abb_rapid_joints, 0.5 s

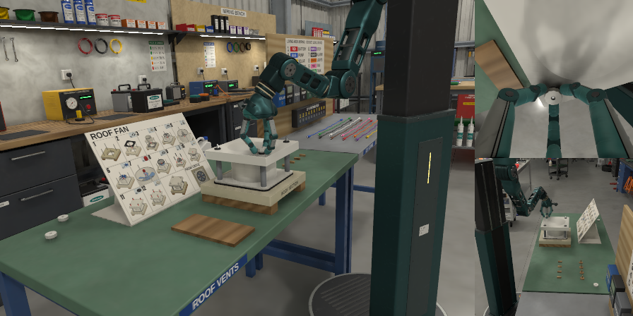R joints -100 24 89 -20 -79 -149, 30 481 988, -1 -1 -100, -38 -92 1, 27, tips 0 -22 152, 18 10 151, -19 11 152. Torso joints 812. Base. Camera -839 1012 1233, 86 -44 -26, -47 -88 -6
MoveAbsJ [-100.2,23.9,89.3,-20.4,-79.2,-149.4], vmax, fine, tool0;
g_MoveTo 26.9;
Set_thumb [0.0,-22.4,152.0];
Set_index [17.9,10.3,151.4];
Set_middle [-19.3,11.1,151.8];
Set_torso [812.0];
Set_base [0.0,0.0,0.0];

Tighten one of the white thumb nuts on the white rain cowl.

MoveAbsJ [-104.0,35.9,68.0,-40.9,-105.9,-93.0], vmax, fine, tool0;
g_MoveTo 7.9;
Set_thumb [0.0,7.4,135.3];
Set_index [-15.0,-8.2,127.2];
Set_middle [15.0,-9.1,127.0];
